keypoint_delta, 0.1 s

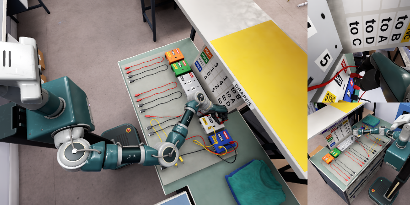R 341 821 213, 32 65 -69, 93 -10 35, 2, tips 15 35 124, 16 58 125, 7 45 63, -11 42 57, -22 42 52. Base. Camera 1723, -5 92 38, 100 5 0

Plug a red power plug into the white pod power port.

R499505499503499501495500498t502516495i503483494m499500501r501500499l500500500 B500500500
